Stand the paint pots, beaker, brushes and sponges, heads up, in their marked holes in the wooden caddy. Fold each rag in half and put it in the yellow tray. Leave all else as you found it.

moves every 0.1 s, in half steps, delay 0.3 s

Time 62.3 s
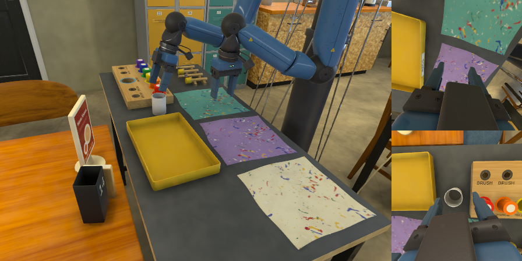C533 R469603475472594481444500583074e546563537 L528600458495600502587503549060e605570454

R500542500
R500534500
R501526502
R501516502
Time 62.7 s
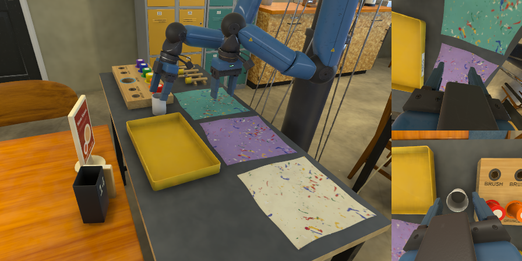C533 R470611473472594481443500582074e546563536 L528600458495600502587503549060e605570454

hold
hold
R500498500500500500496
R500500500
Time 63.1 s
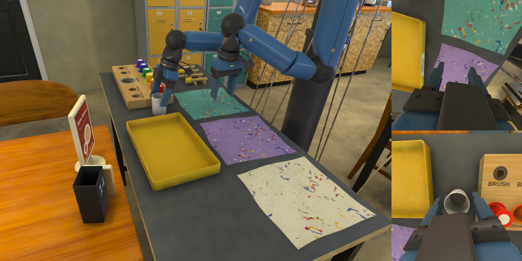C533 R470616473472594481443500582074e547563536 L528600458495600502587503549060e606570454

hold
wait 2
R500498500500500500496
hold
R500500500500500500496
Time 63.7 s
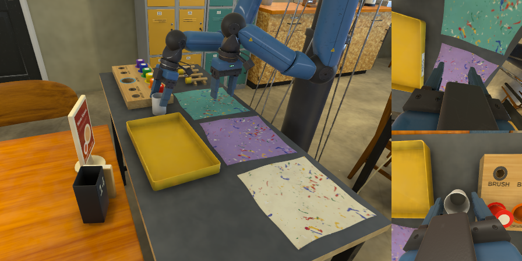C533 R469616473472594481443500582070e547563536 L528600458495600502587503549060e605570454

hold
R500500500500500500496
hold
R501498502500500500496
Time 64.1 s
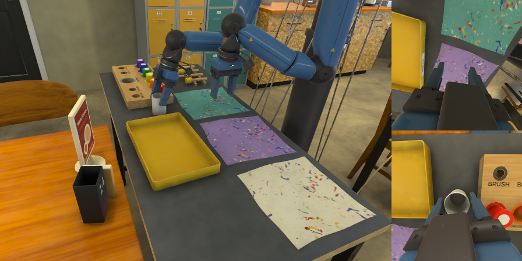C533 R469616473472594481443500582062e546563536 L528600458495600502587503549060e605570454

hold
R500500500500500500496
hold
hold
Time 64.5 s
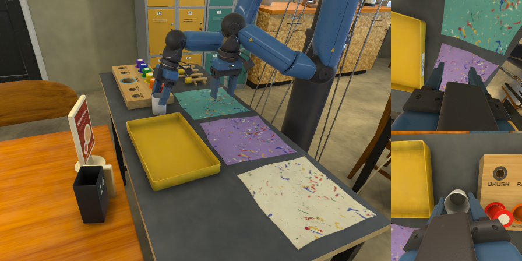C533 R469616473472594481443500582054e546563536 L528600458495600502587503549060e605570454

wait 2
R502488499
R502474499
R500456500
R500438500
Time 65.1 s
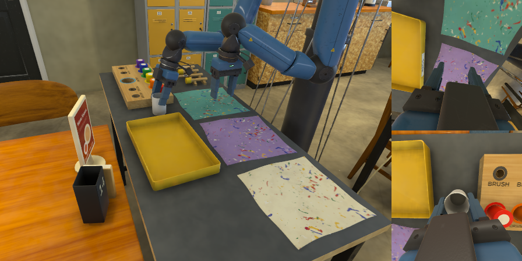C533 R469616473472594481443500582053e546563536 L528600458495600502587503549060e605570454

R498420501
R493412508500502500500
R475432533500506500500
R455462558500510500500
